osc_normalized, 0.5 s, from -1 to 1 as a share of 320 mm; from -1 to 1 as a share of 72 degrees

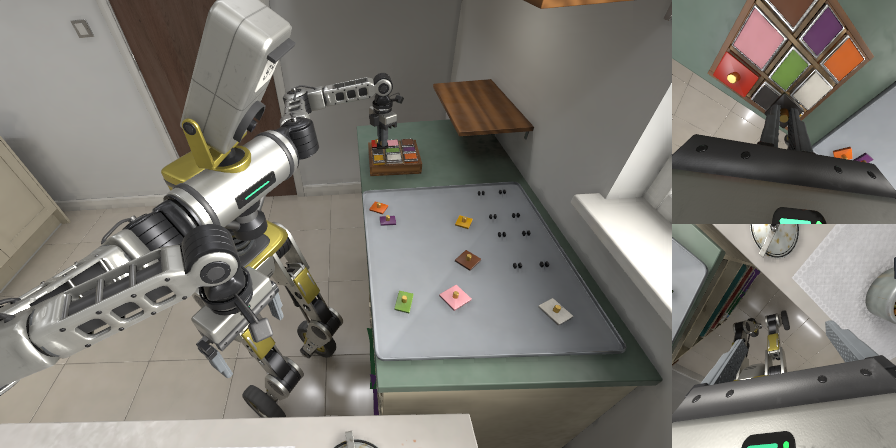R 319 -244 243, 0 0 -100, 0 -100 0, 110. L 78 625 111, 1 0 -100, 88 -47 1, 13. Base. Camera 634 -375 753, -47 57 -67, 82 57 -8

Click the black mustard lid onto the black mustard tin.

[0.000, 0.000, 0.000, 0.000, 0.000, 0.000, -1.00, -0.079, 0.029, -0.058, 0.002, 0.004, 0.006, 1.00, 0.000, 0.000, 0.000]
